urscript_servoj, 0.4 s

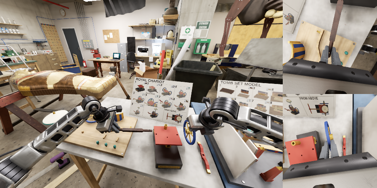R joints 69 47 -72 114 -123 83 54, 488 -166 121, 42 6 -90, 16 -99 1, 7. L joints 28 43 -23 112 -119 92 -46, 449 217 73, 25 -31 -92, -96 -16 -22, 11. Torso joints 470. Base. Camera 129 18 489, 86 17 -49, 20 -98 0
servoj([1.2079, 0.8178, -1.2499, 1.9836, -2.1395, 1.4553, 0.9407]) # right
rq_move(239) # right
servoj([0.4815, 0.7577, -0.4055, 1.9577, -2.0839, 1.6016, -0.8107]) # left
rq_move(230) # left
set_torso([0.470])
set_base([0.000, 0.000, 0.0000])

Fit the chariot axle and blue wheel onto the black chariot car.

servoj([1.2086, 0.8178, -1.2495, 1.9846, -2.1392, 1.4559, 0.9411]) # right
rq_move(255) # right
servoj([0.5010, 0.7340, -0.4263, 1.9519, -2.0983, 1.6139, -0.7843]) # left
rq_move(254) # left
set_base([0.000, 0.000, 0.0002])
